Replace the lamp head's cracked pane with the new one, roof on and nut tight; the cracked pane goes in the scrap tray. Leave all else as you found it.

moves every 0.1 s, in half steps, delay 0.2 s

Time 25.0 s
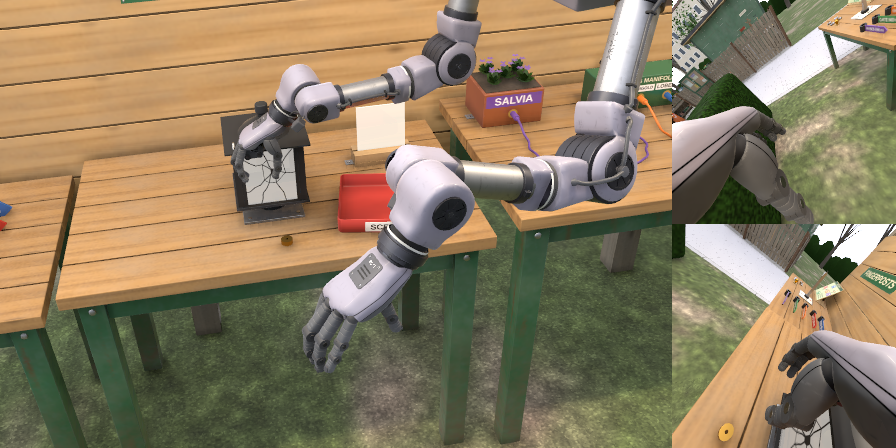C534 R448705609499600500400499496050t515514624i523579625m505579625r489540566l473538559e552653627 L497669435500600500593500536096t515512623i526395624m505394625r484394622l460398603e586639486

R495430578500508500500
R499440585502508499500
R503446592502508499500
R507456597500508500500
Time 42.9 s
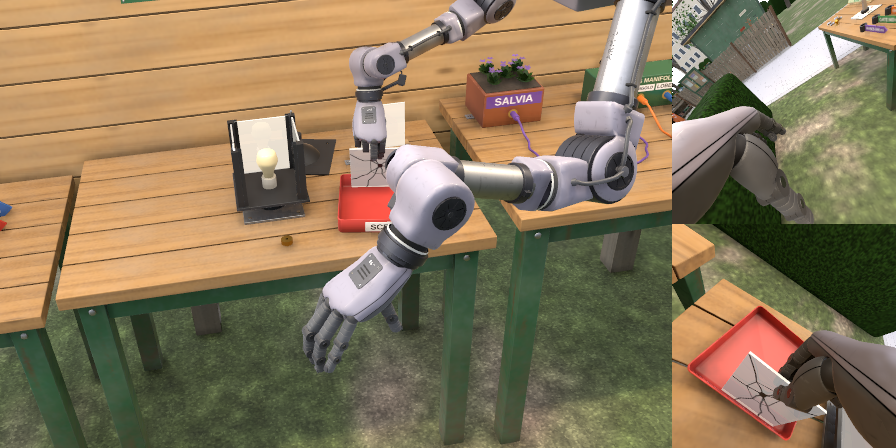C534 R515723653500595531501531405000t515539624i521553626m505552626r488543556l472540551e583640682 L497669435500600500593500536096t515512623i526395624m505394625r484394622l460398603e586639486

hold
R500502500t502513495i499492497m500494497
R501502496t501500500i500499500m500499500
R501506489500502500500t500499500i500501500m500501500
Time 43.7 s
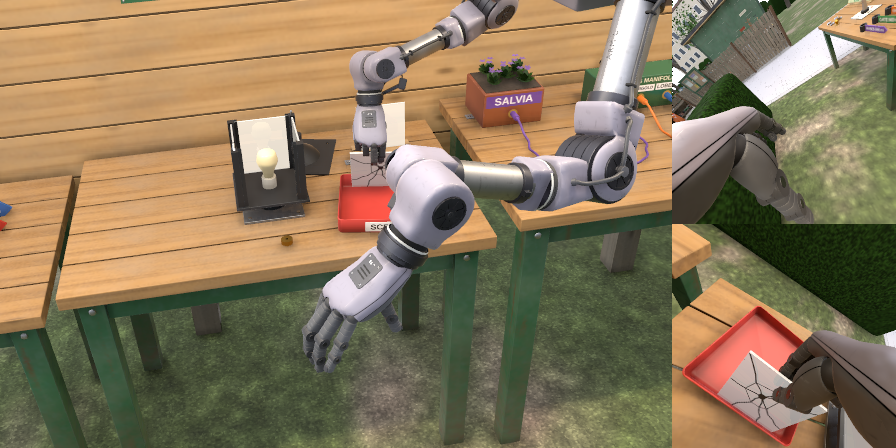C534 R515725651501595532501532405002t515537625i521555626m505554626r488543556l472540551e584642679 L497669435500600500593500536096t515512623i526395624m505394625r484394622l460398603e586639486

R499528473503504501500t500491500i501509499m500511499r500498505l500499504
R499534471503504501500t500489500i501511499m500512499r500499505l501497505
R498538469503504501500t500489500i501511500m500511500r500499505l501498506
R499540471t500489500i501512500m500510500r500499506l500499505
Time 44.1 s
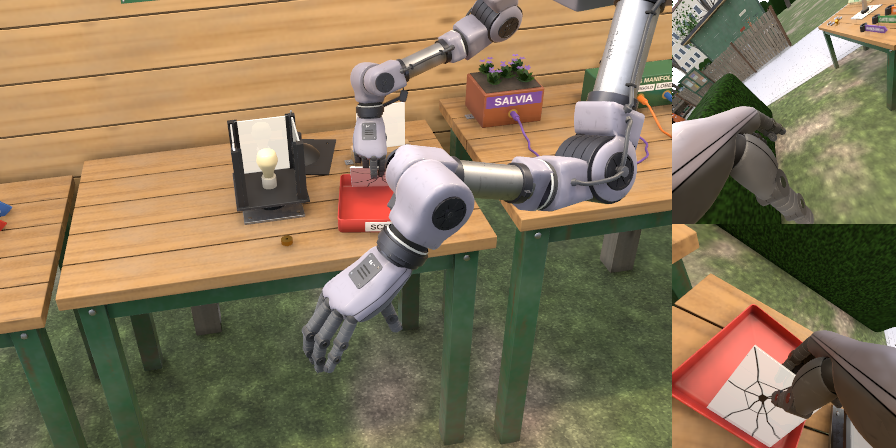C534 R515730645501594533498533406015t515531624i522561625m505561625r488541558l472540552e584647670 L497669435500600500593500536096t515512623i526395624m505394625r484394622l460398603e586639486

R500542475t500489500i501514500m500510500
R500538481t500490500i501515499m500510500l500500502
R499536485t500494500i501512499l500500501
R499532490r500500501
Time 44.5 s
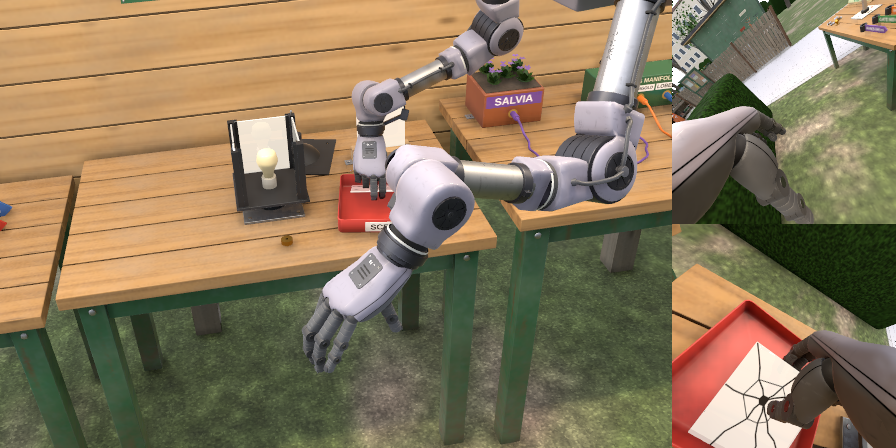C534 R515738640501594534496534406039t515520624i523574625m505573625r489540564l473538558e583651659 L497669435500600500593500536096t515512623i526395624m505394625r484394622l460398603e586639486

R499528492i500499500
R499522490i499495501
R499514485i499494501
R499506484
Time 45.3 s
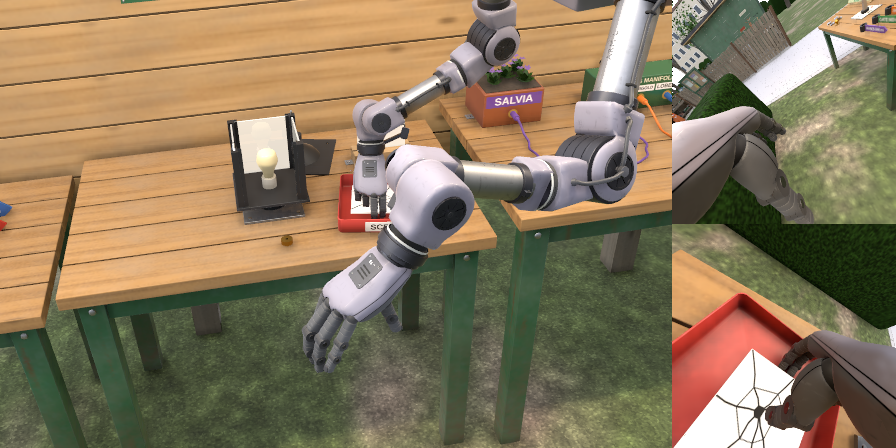C534 R514747634501594534496534406051t515514624i523580625m505580626r489540566l473538559e580653651 L497669435500600500593500536096t515512623i526395624m505394625r484394622l460398603e586639486

hold
hold
hold
R500480500t500502500i500498500m500498500
R500462500t500505500i500495500m500495500
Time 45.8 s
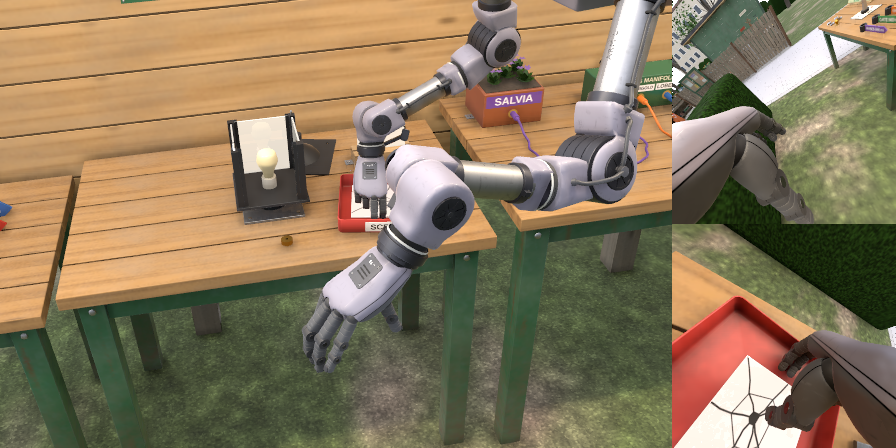C534 R514747632501594534496534406051t515514624i523580625m505579626r489540566l473538559e580653649 L497669435500600500593500536096t515512623i526395624m505394625r484394622l460398603e586639486

R499450503m500495500
R496448508497498499500t500505500i500495500m500495500
R486446528491496499500t500504500i499495500m500495500
R479446549485494501500t500504500
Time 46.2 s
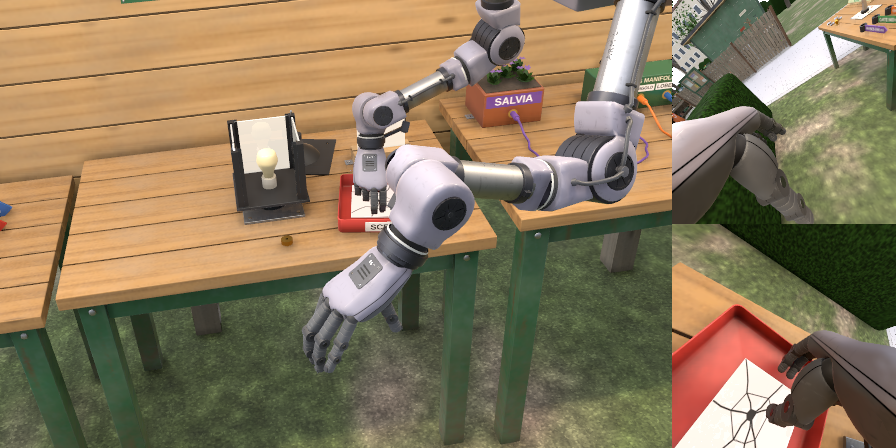C534 R514742632501594534496534406045t515516624i523577625m505576626r489540566l473538559e583653651 L497669435500600500593500536096t515512623i526395624m505394625r484394622l460398603e586639486

R474442574481490500500t500501500i500499500m500499500
R478440585478488499500t501507499i500496499m500496499r500500499
R483442594480490498500t500501500i500499500m500499500r500500501
R489446599480490498500t500503500i500498500m500498500r500500499
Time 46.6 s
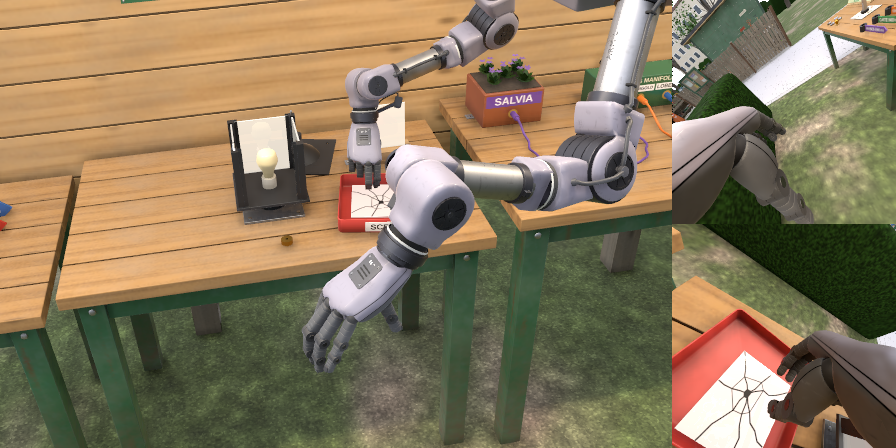C534 R511729641499597525501525403035t515521624i523571625m505571626r489540566l473538559e581648669 L497669435500600500593500535096t515512623i526395624m505394625r484394622l460398603e586639486

R498452600482492498500t500499500i500501500m500501500r500500501
R505456602482492498500m500501500
R514462603485492499500t500499500i500501500
R518466604487494498500
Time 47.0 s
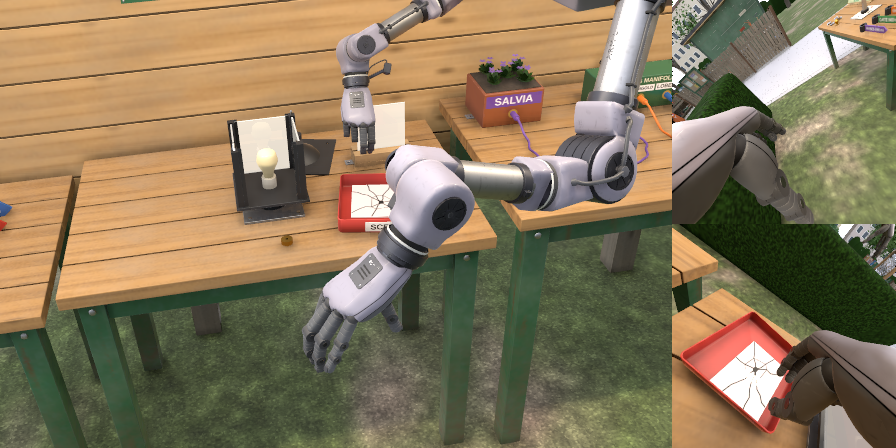C534 R508718658499599513508513401030t515524624i523570625m505569625r489540566l473538559e571627699 L497669435500600500593500536096t515512623i526395624m505394625r484394622l460398603e586639486

R524472604487494498500
R528476602489496498500
R535482598489496498500
R536488589491496499500
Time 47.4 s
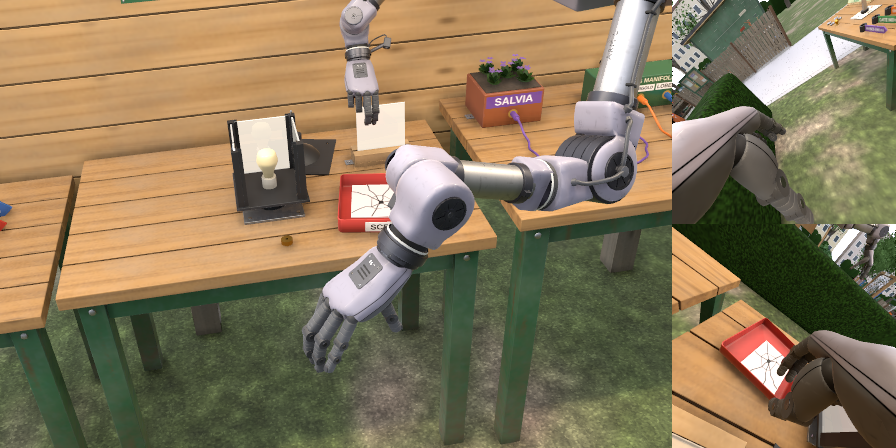C534 R512710682499600502514502401032t515523624i523571625m505570625r489540567l473538559e558601715 L497669435500600500593500536096t515512623i526395624m505394625r484394622l460398603e586639486

R534496569493496498500
R526502546
R513504521
hold
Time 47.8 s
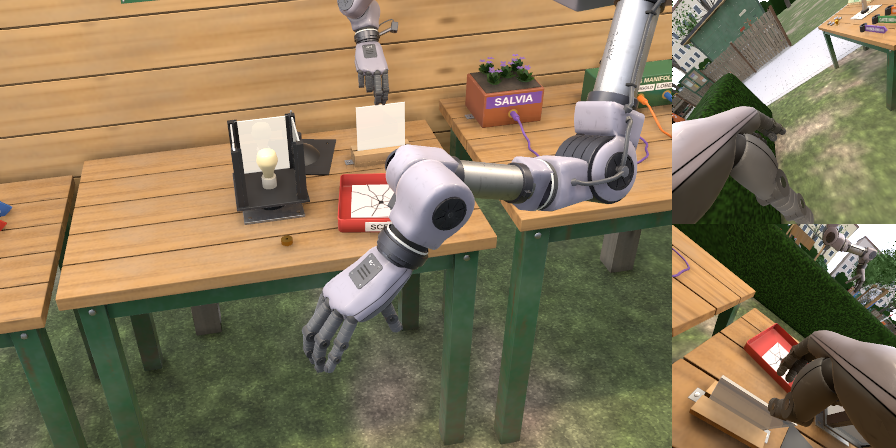C534 R519707701500600496517496402032t515523624i523571625m505570625r489540567l473538559e553592717 L497669435500600500593500536096t515512623i526395624m505394625r484394622l460398603e586639486

R500500500
hold
hold
hold
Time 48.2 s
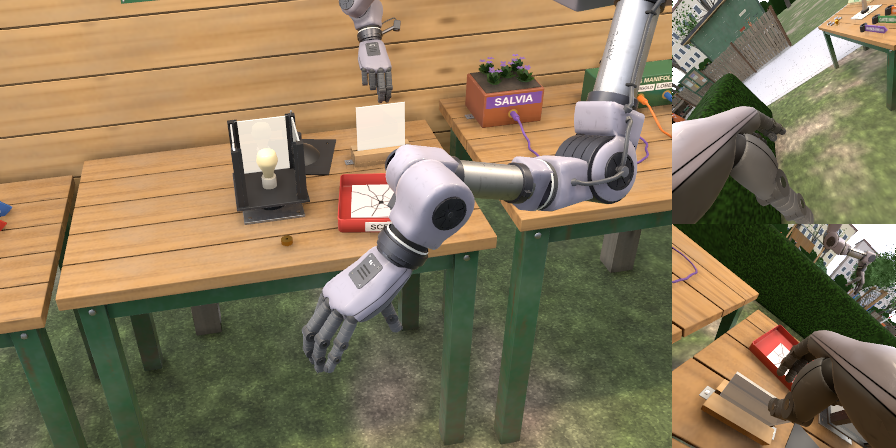C534 R521707704501600495517495402032t515523624i523571625m505570625r489540567l473538559e554593717 L497669435500600500593500536096t515512623i526395624m505394625r484394622l460398603e586639486

hold
R496508501t500503500i500497500m500497500
R494518502t500505500i500495500m500495500
R496530499m500495500
R497540499t500504500i500495500m500495500
R500544500t500504500i500495500m500495500
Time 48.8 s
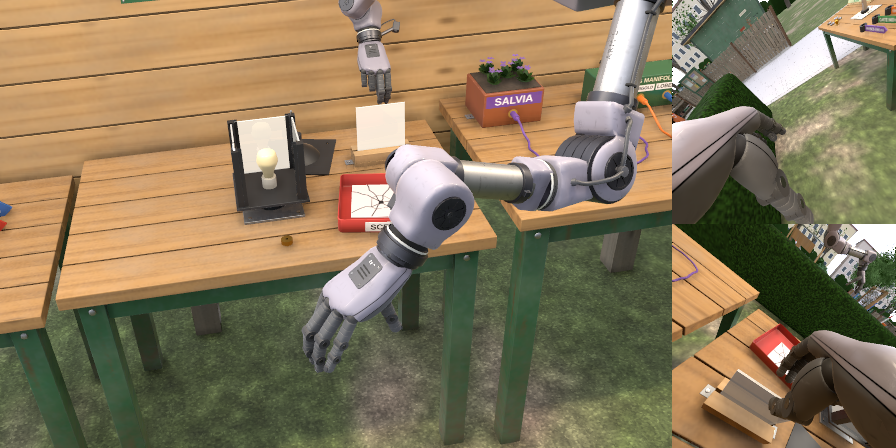C534 R520709704501600495517495402027t515526624i522568625m505568625r489540567l473538559e556597716 L497669435500600500593500536096t515512623i526395624m505394625r484394622l460398603e586639486

R500542500i500495500m500495500
R500532500t500504500i500495500m500495500
R500524500t500504500i500495500m500495500
R500512500t500504500i500495500m500495500
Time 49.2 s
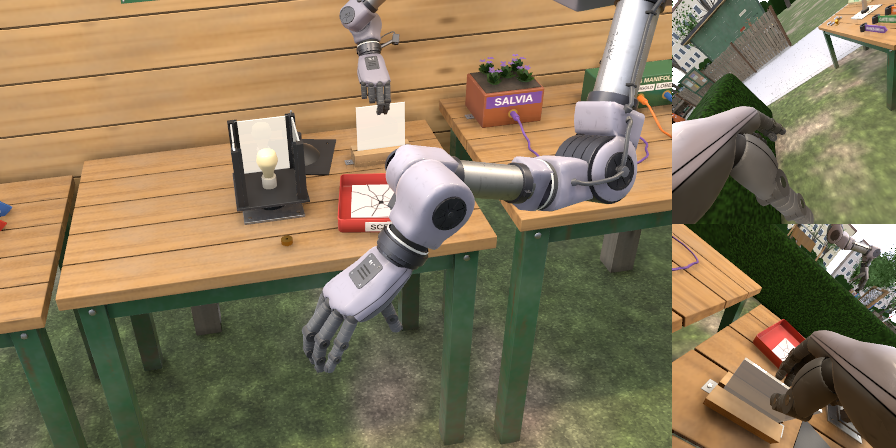C534 R520717704501600495517495402018t515530624i522563625m505562625r489540567l473538559e560610711 L497669435500600500593500536096t515512623i526395624m505394625r484394622l460398603e586639486

Rt500504500i500495500m500495500
Rt500504500i500495500m500495500
R500500500t500504500i499495500m500495500
Rt500504500i500496500
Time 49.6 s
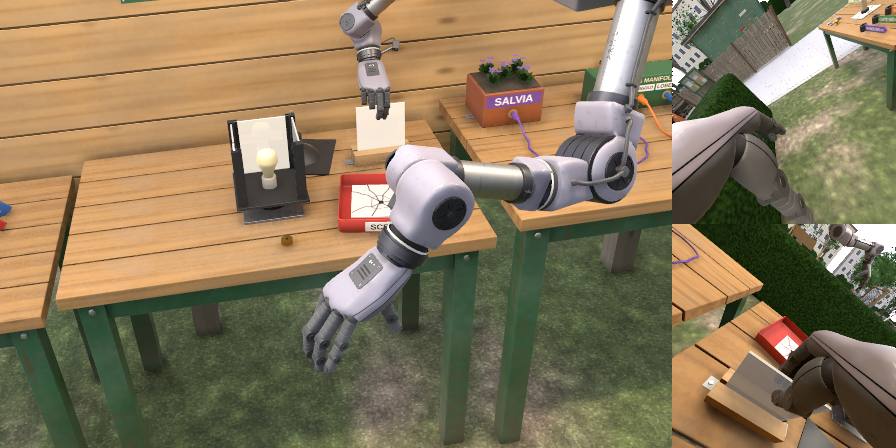C534 R520721704501600495517495402006t515535624i521556625m505556626r489540567l473538559e560614708 L497669435500600500593500536096t515512623i526395624m505394625r484394622l460398603e586639486

Rt500506498i500497499m500497498r500500499
Rt502519492i499491495m500492494r500500497l500500498
Rt504530485i499486493m500486491
Rt504531484i499484492m500485491r500500497l500500497
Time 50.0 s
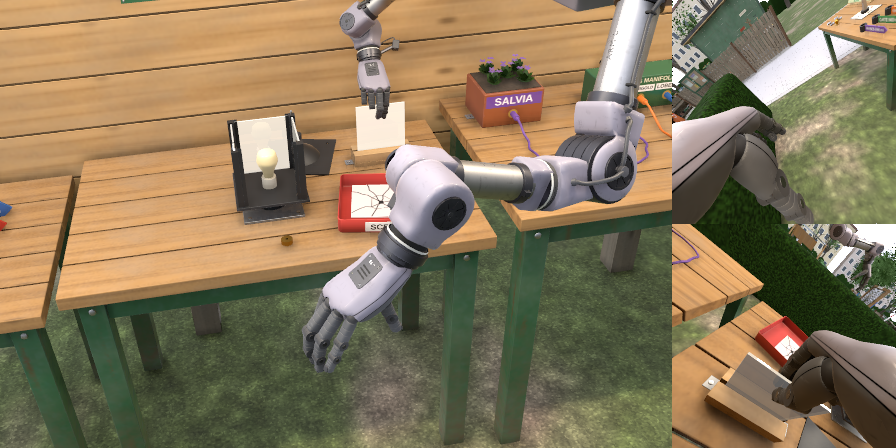C534 R520721704501600495517495402001t515537625i521553626m505552626r489540567l473538559e560613709 L497669435500600500593500536096t515512623i526395624m505394625r484394622l460398603e586639486

Rr500500497
R500496500m500484491r500500497l500500498
R501480502r500500497l500500498
R499460503r500500497l500500498
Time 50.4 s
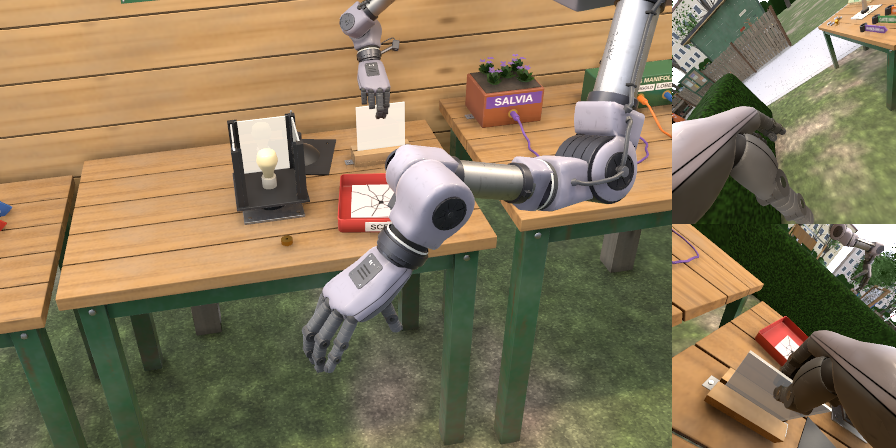C534 R520721704501600495517495402000t515539623i521552625m505552625r489540563l473538556e560614708 L497669435500600500593500536096t515512623i526395624m505394625r484394622l460398603e586639486

R499448503
R498444494r500501497l500501498
R495456472
R492470444500500500500
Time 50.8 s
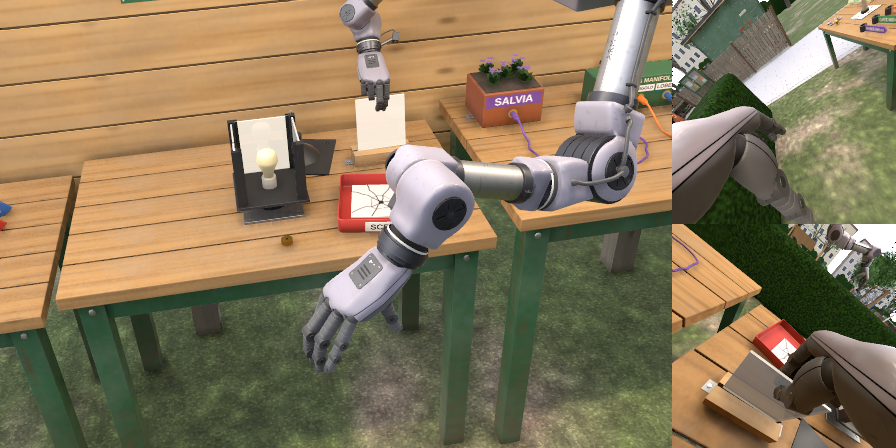C534 R520714704501600495517495402000t515539623i521553625m505552625r489540559l473538554e559604713 L497669435500600500593500536096t515512623i526395624m505394625r484394622l460398603e586639486

R486478416t505529486i499483492r500501499l500501498
R481474401
R475472394
R473470395501500502500m500485491r500501499l500501499
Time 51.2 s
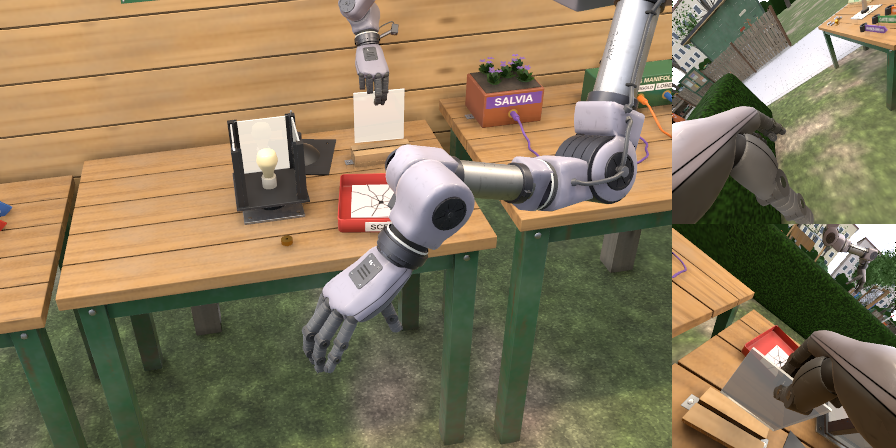C534 R518707693501600496517496402000t515540623i521553625m505552625r488541557l473539552e553591717 L497669435500600500593500536096t515512623i526395624m505394625r484394622l460398603e586639486

R470470398
R468470399
R464470398500500500500
R460468401
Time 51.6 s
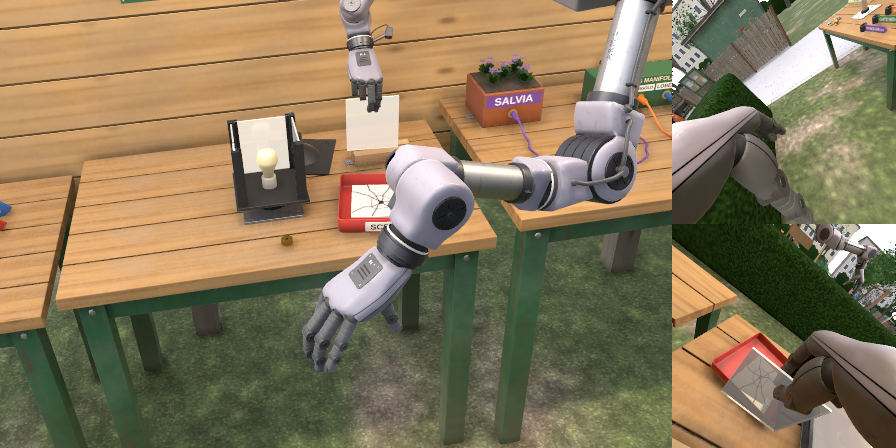C534 R513700671500600497517497402000t515540623i521553625m505552625r488542556l472540550e549589717 L497669435500600500593500536096t515512623i526395624m505394625r484394622l460398603e586639486

R454466401
R450464409501500502500
R445462411
R440462417
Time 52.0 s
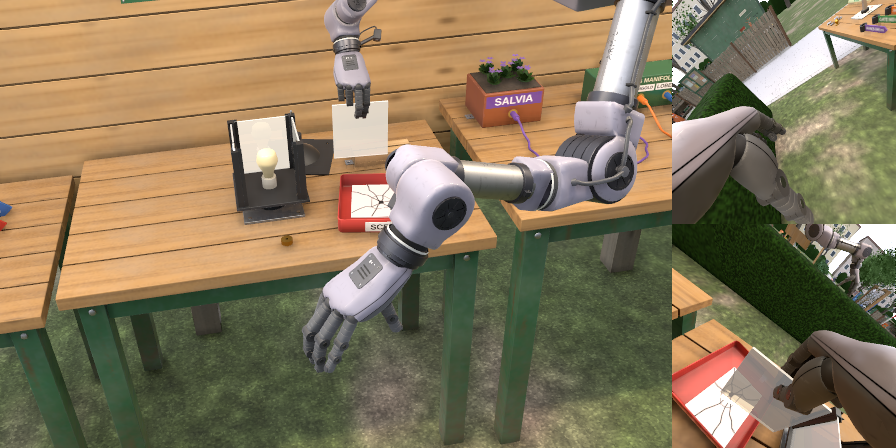C534 R504693650501600497517497402000t515540623i521553625m505552625r488543556l472540550e557607712 L497669435500600500593500536096t515512623i526395624m505394625r484394622l460398603e586639486

R431458422
R427456434503500501500
R416454446
R411454460
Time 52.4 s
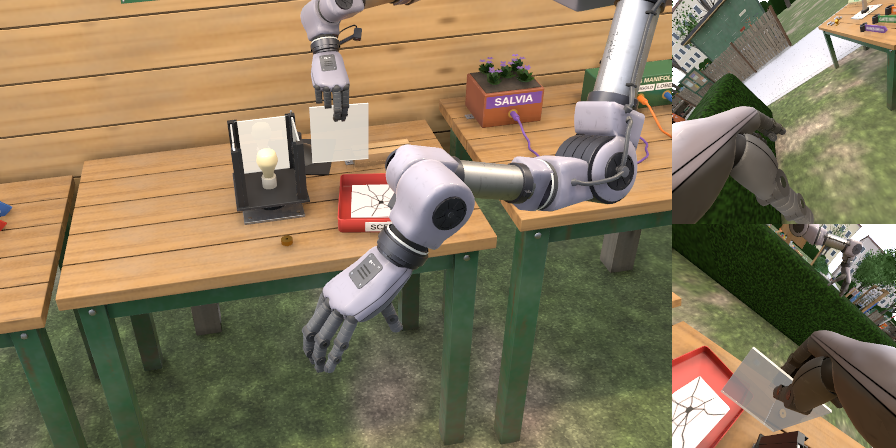C534 R492685632500600497518497402000t515540623i521553625m505552625r488543556l472540550e555631694 L497669435500600500593500536096t515512623i526395624m505394625r484394622l460398603e586639486

R403454480
R403456499503500501500
R403460518
R410468533
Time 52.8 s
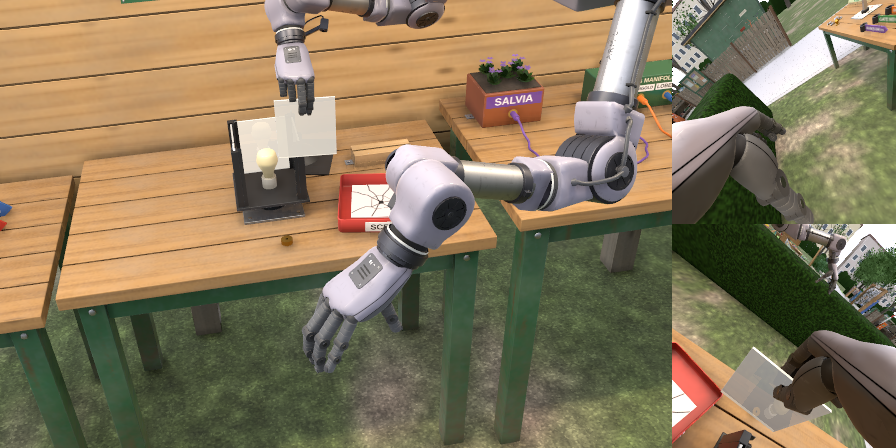C534 R475676623500600498518498402000t515540623i521553625m505552625r488543556l472540550e540639675 L497669435500600500593500536096t515512623i526395624m505394625r484394622l460398603e586639486

R431480538
R456490532
R479498518
hold
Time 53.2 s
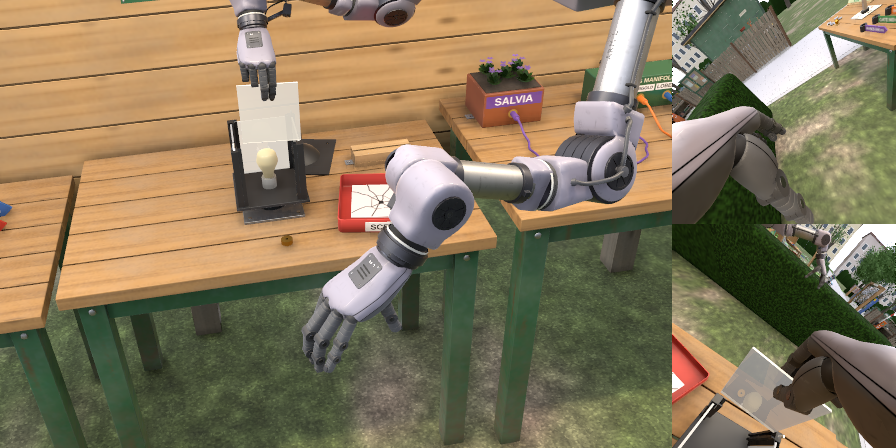C534 R454669629500600499518499402000t515540623i521553625m505552625r488543556l472540550e524634669 L497669435500600500593500536096t515512623i526395624m505394625r484394622l460398603e586639486

hold
hold
hold
hold
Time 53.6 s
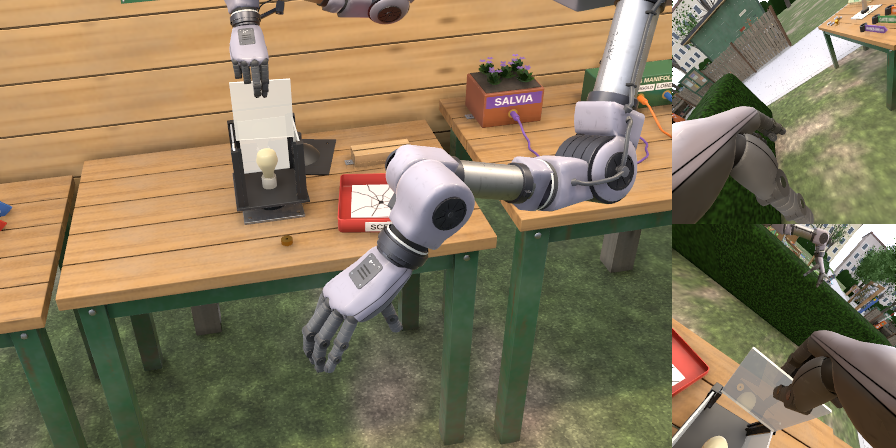C534 R451668631499600499518499402000t515540623i521553625m505552625r488543556l472540550e522633669 L497669435500600500593500536096t515512623i526395624m505394625r484394622l460398603e586639486

hold
R500500500498498501500
R500502500496496499500
R500504500492492496500
R500506500490488495500
R500510500491490497500
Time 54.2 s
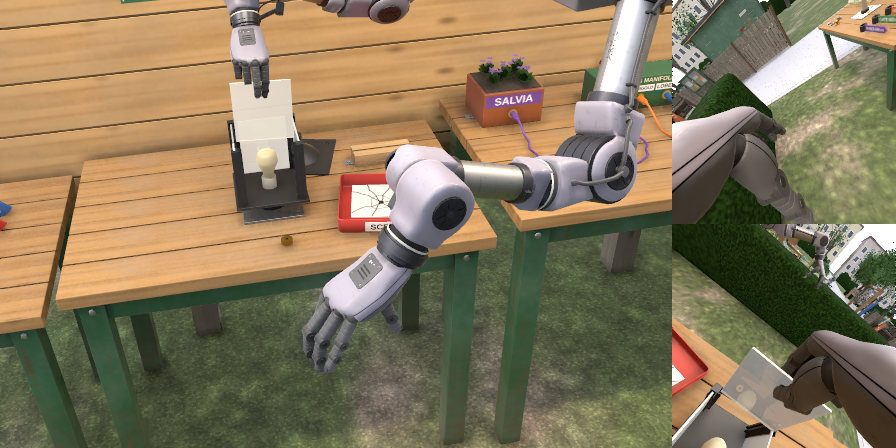C534 R451669631500600497520497402000t515540623i521553625m505552625r488543556l472540550e522633669 L497669435500600500593500536096t515512623i526395624m505394625r484394622l460398603e586639486

R500514500
R500518500497498499500
R499520498
R500520500
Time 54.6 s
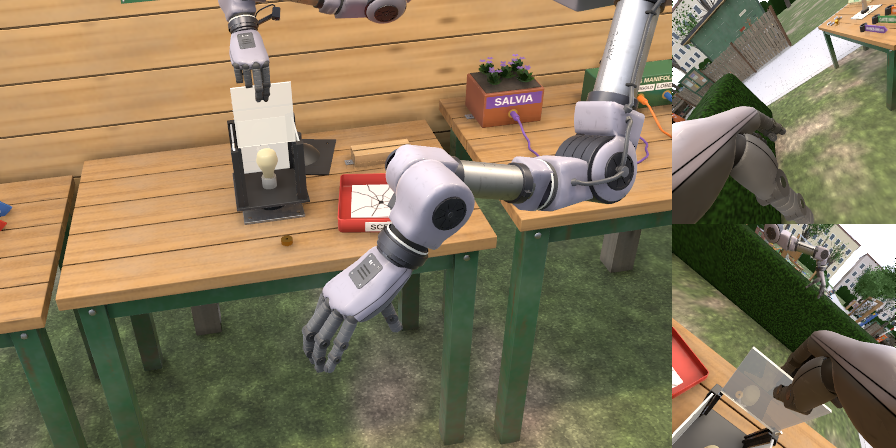C534 R452671631502600492525492404000t515540623i521553625m505552625r488543556l472540550e520632668 L497669435500600500593500536096t515512623i526395624m505394625r484394622l460398603e586639486

R500516500
hold
R500502500
hold
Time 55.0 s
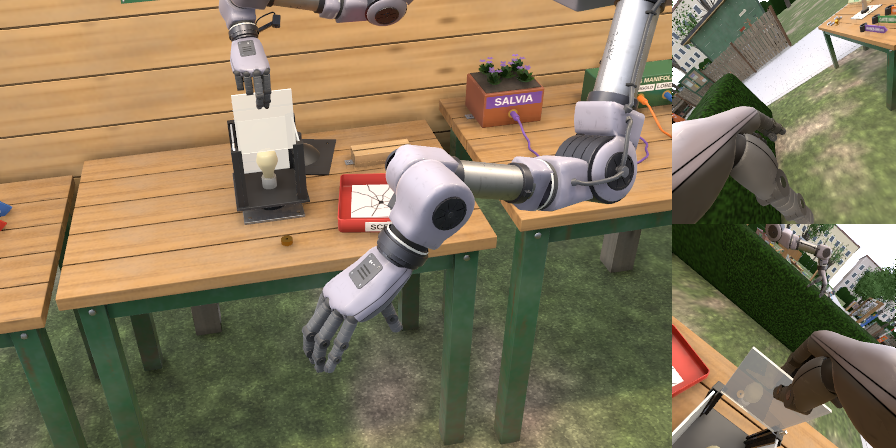C534 R452675631502600491526491404000t515540623i521553625m505552625r488543556l472540550e520633666 L497669435500600500593500536096t515512623i526395624m505394625r484394622l460398603e586639486

hold
R500512500
R499526503
R500548500
R498564501
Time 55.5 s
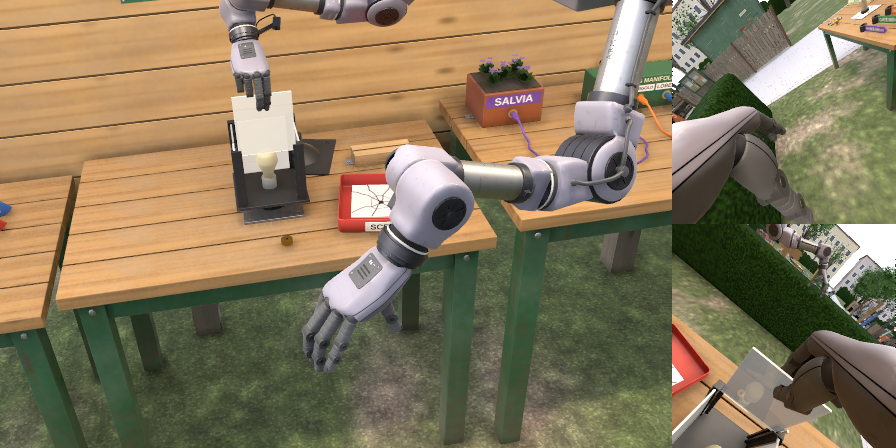C534 R452677631502600491526491404000t515540623i521553625m505552625r488543556l472540550e520633666 L497669435500600500593500536096t515512623i526395624m505394625r484394622l460398603e586639486

R500578500
R500580500
R500582500
R500576500
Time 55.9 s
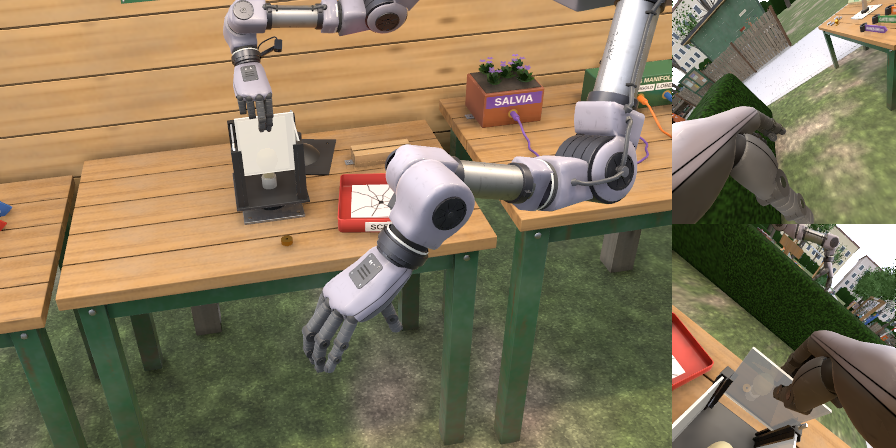C534 R451692631503600491525491404000t515540623i521553625m505552625r488543556l472540550e520635661 L497669435500600500593500536096t515512623i526395624m505394625r484394622l460398603e586639486

R500558500
R500542500
R498528501
R498518501
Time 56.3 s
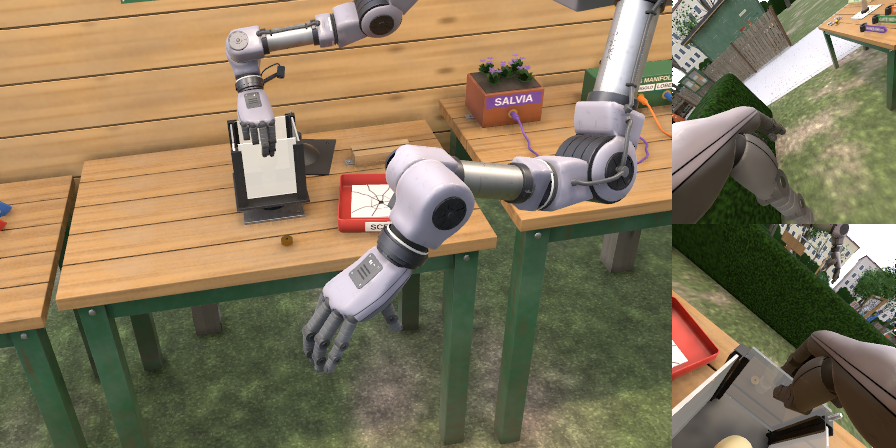C534 R452706631503600491526491404000t515540623i521553625m505552625r488543556l472540550e516635654 L497669435500600500593500536096t515512623i526395624m505394625r484394622l460398603e586639486

R500510500
hold
hold
R500500500t501515494i499491496m500492496
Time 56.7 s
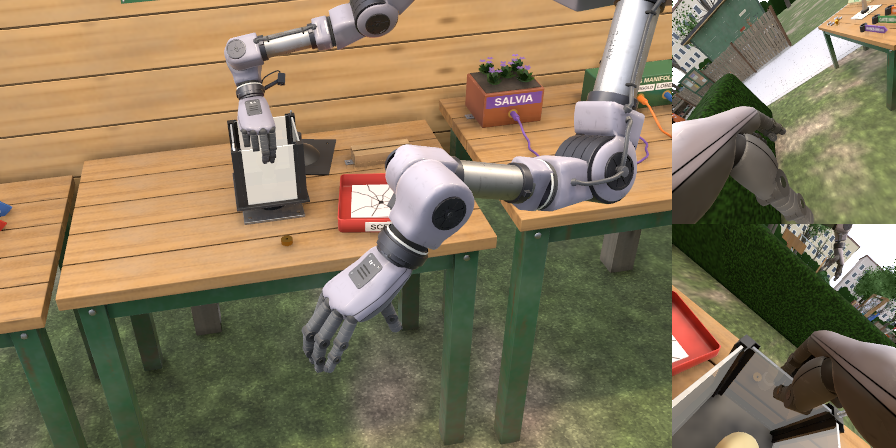C534 R451710631502600491526491404000t515540623i521553625m505552625r488543556l472540550e514634651 L497669435500600500593500536096t515512623i526395624m505394625r484394622l460398603e586639486

Rt501500500i500499500m500499500
Rt500499500i500501500m500501500
R500496500
R500480500t500500499i500501499m500501499
R501460502i500501500m500501500
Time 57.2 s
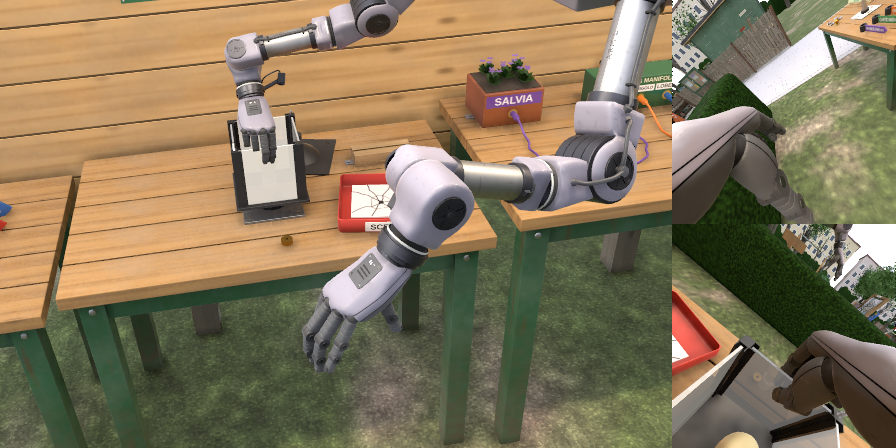C534 R451710631502600491526491404001t516537624i521554626m505553625r488543556l472540550e514634651 L497669435500600500593500536096t515512623i526395624m505394625r484394622l460398603e586639486

R499446504500504500500t500496500i501505500m500505500
R498442511500512500500t500491500i501509500m500510500r500498505l500499504
R496450531500528500500t500488501i501511500m500512500r500499505l500499505
R494464551500542500500t500488501i501512500m500513500r500500506l500499505
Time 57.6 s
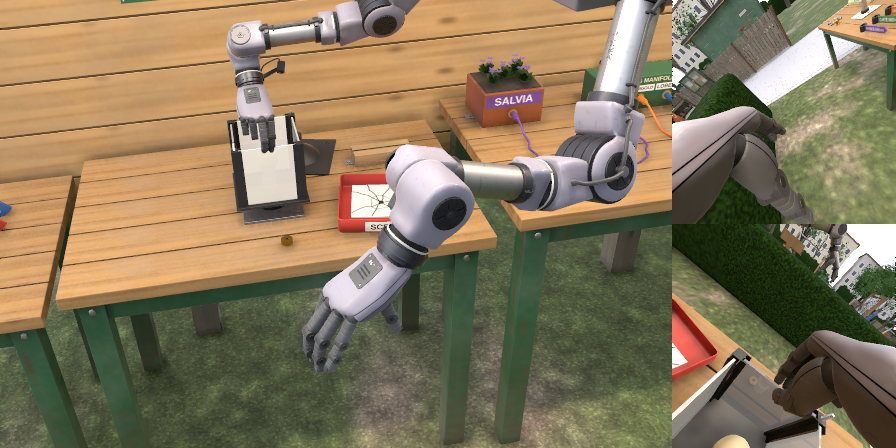C534 R451701631502600492523491403007t516535623i521557625m505556625r488543556l472540550e518635656 L497669435500600500593500536096t515512623i526395624m505394625r484394622l460398603e586639486

R495470565502552499500t500488500i501512500m500512500r500499506l500499504
R496476569502556499500t499489500i501511500m500512500l500499504
R498482575500556500500t500491500i501509500m500509500l500499503
R499488578500556500500t500495500r500500502l500499502
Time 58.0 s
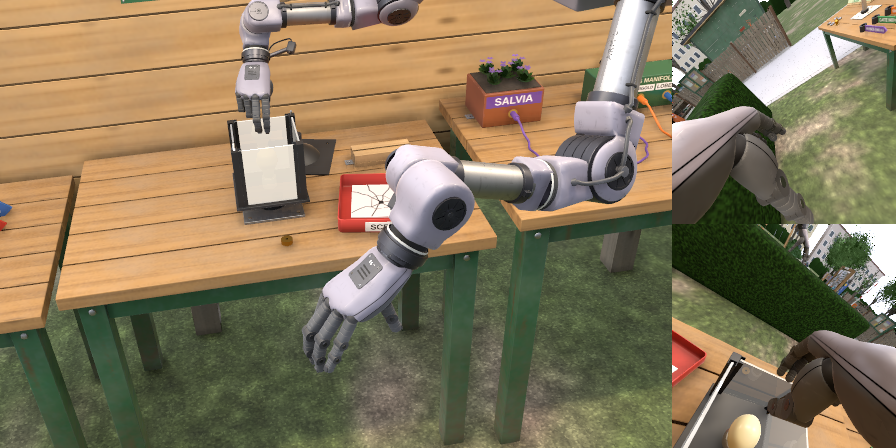C534 R450693642500600493492493401036t515521624i523572625m505572625r489541564l473539557e527635671 L497669435500600500593500536096t515512623i526395624m505394625r484394622l460398603e586639486

R500494580502556499500r500500501
R502502580502556499500
R506512580502556499500
R508518582502556499500
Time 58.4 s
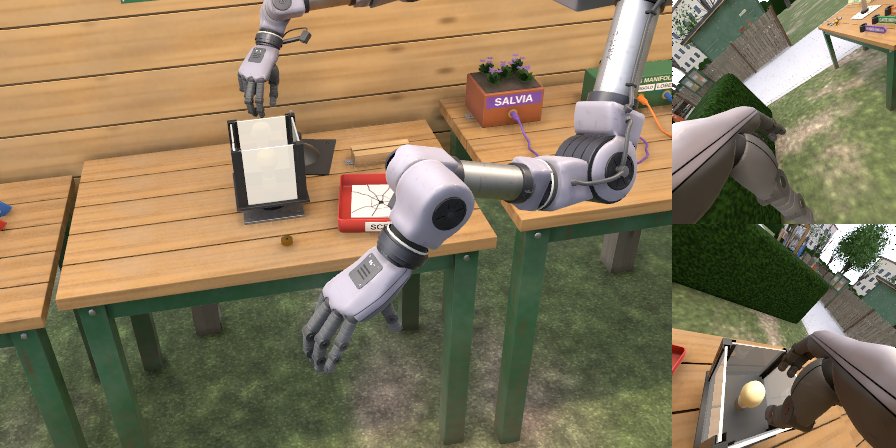C534 R450691659498600495452494412049t515514624i523579625m505579625r489540566l473538559e538628689 L497669435500600500593500536096t515512623i526395624m505394625r484394622l460398603e586639486

R510526581502556499500
R512532578502556499500
R513542576502556499500
R515548577502558499500
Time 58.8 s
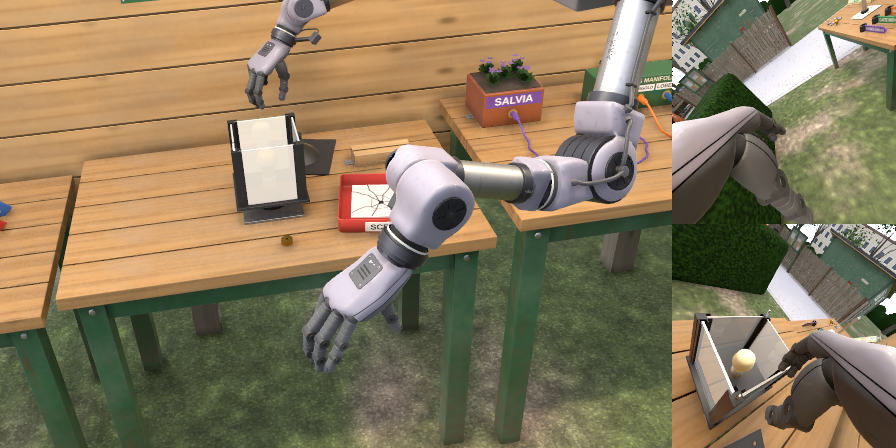C534 R451695676497600497421496439050t515514624i523579625m505579625r489540566l473538559e546621700 L497669435500600500593500536096t515512623i526395624m505394625r484394622l460398603e586639486

R518556572501556497500
R521562569503556497500
R522570566503558497500
R524574564501556497500
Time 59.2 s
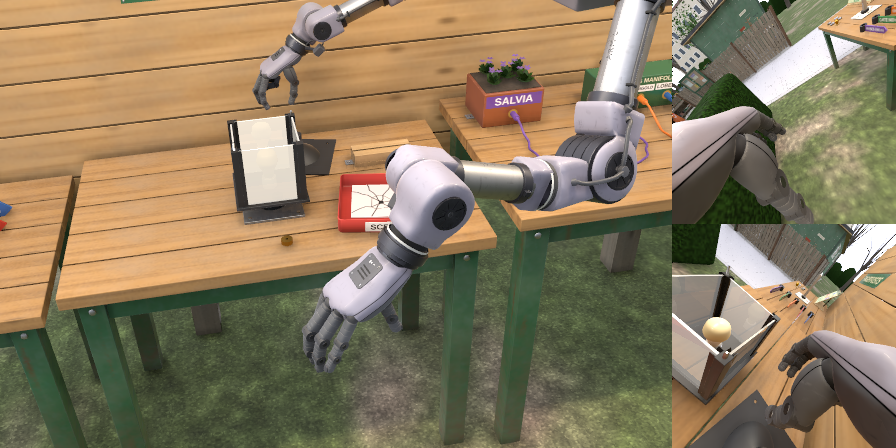C534 R455705692498600498403498476050t515514624i523579625m505579625r489540566l473538559e553624700 L497669435500600500593500536096t515512623i526395624m505394625r484394622l460398603e586639486

R524578559501556497500
R524580553502554499500
R520568535502542499500
R515552520501530497500
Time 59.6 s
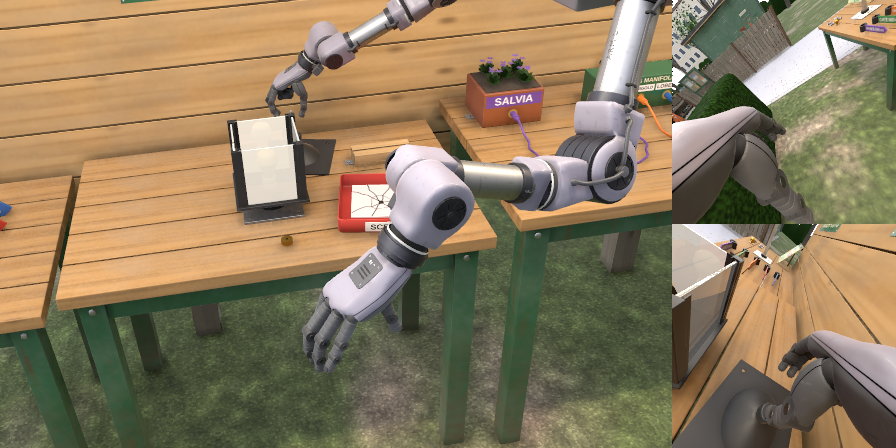C534 R460720706499600499401500517050t515514624i523579625m505579625r489540566l473538559e555633692 L497669435500600500593500536096t515512623i526395624m505394625r484394622l460398603e586639486

R506526511
R503510503502506499500
R500502500
hold
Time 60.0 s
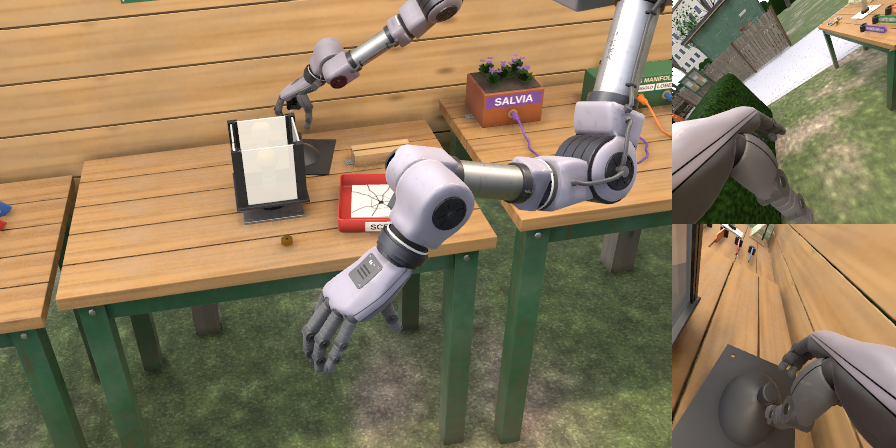C534 R462729710500600499406500534050t515514624i523579625m505579625r489540566l473538559e553639683 L497669435500600500593500536096t515512623i526395624m505394625r484394622l460398603e586639486

hold
hold
hold
R500510500t500504500i500497500m500497500
R499522498500502500500t500506500i500495500m500495500
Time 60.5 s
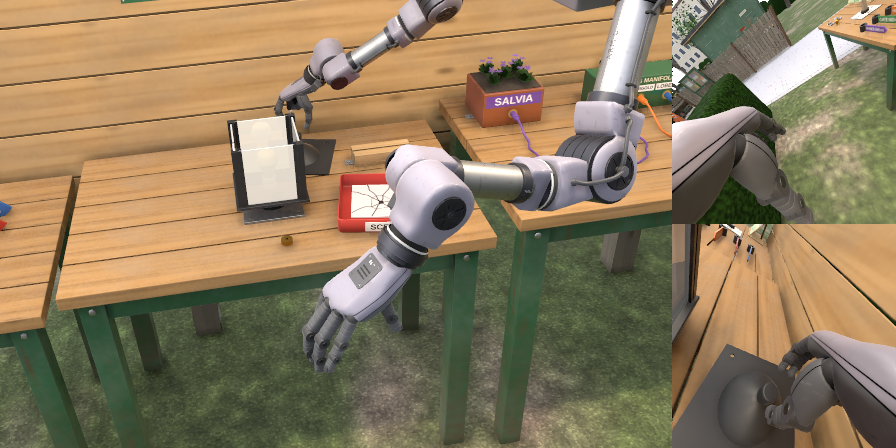C534 R462729710500600500406500534050t515514624i523579625m505579625r489540566l473538559e553639683 L497669435500600500593500536096t515512623i526395624m505394625r484394622l460398603e586639486

R499532498
R497538499500502500500t500504500i500495500m500495500
R498536501t500503500i500496500m500495500
R500526500t500503500i500496500
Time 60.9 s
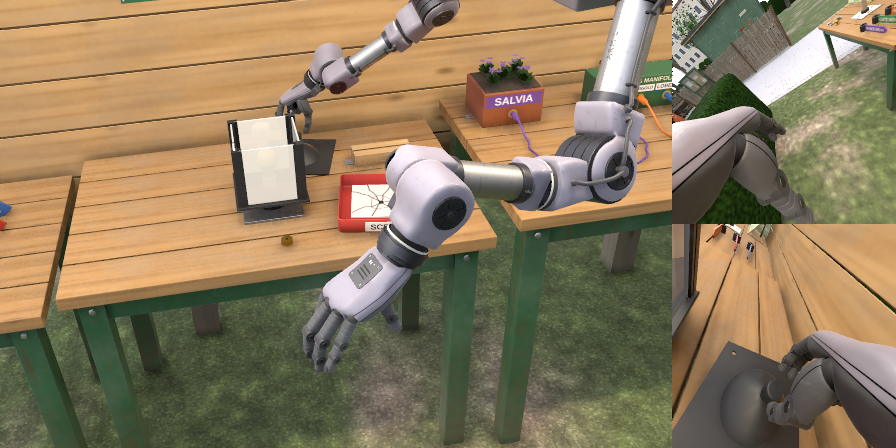C534 R462733710500600500406500535041t515519624i523575625m505575625r489540566l473538559e550641679 L497669435500600500593500536096t515512623i526395624m505394625r484394622l460398603e586639486

R500514500t500503500i500496500m500495500
R500504500t500503500i500496500m500496500
Rt500503500i500496500m500496500
Rt500503500i500496500m500495500
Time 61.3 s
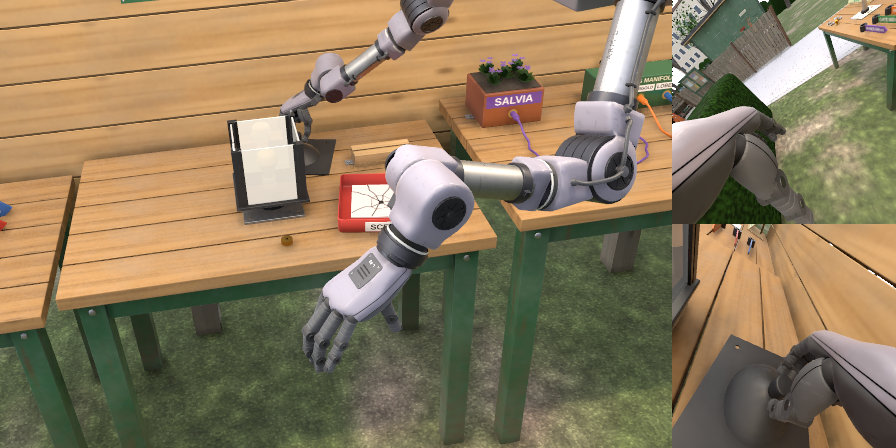C534 R462739709500600500407500536033t515522624i523570625m505570625r489540566l473538559e544642674 L497669435500600500593500536096t515512623i526395624m505394625r484394622l460398603e586639486

Rt500504500i500496500
Ri500501500m500498500
Rt500506499i500497499m500497499
Rt502523493i499488496m500489495r500500498l500500498
Rt504537484i498480493m500481491r500500497
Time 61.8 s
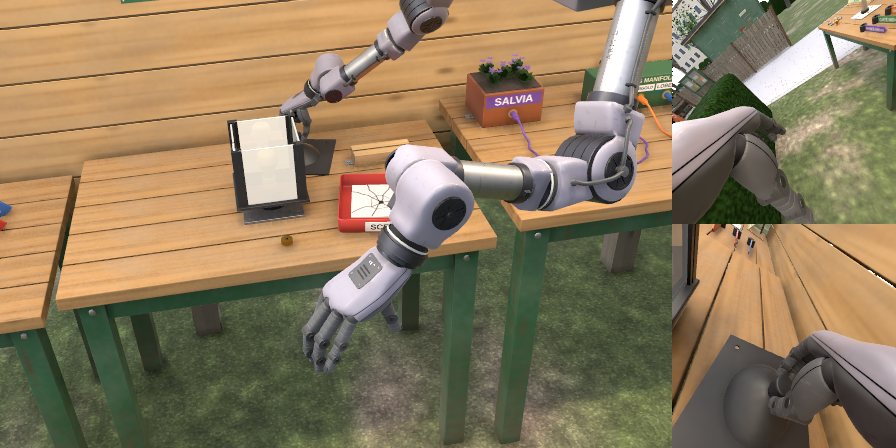C534 R462739709500600500407500536025t515526624i522567625m505565626r489540566l473538559e544642674 L497669435500600500593500536096t515512623i526395624m505394625r484394622l460398603e586639486

Rt505540481i498478492m500479490l500500497
R500496500t505540481i498478492m500479490r500500497
R501480502i498478492r500500497l500500498
R497456503500498500500l500500498
R491422505500496500500t506540480m500479489r500500497l500500498
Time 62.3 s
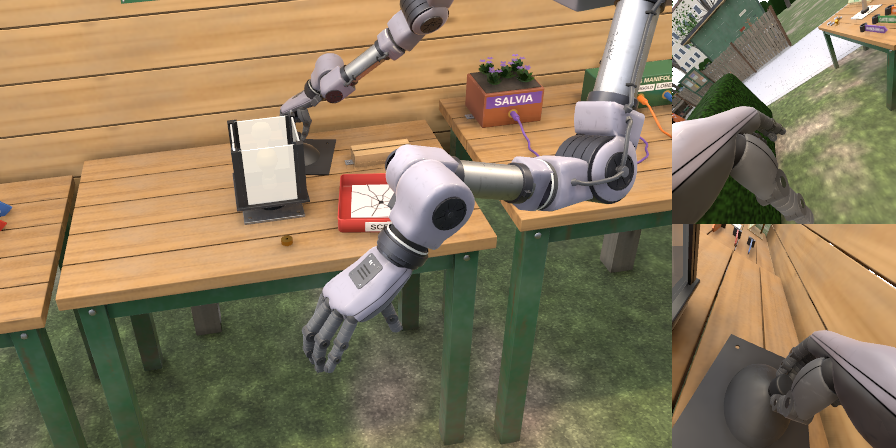C534 R462739709500600500407500536021t515528624i522565625m505564625r489540563l473538557e544642674 L497669435500600500593500536096t515512623i526395624m505394625r484394622l460398603e586639486

R487394506500494500500
R484384503500492500500r500501497l500501498
R479382501500492500500
R475388494498492501500
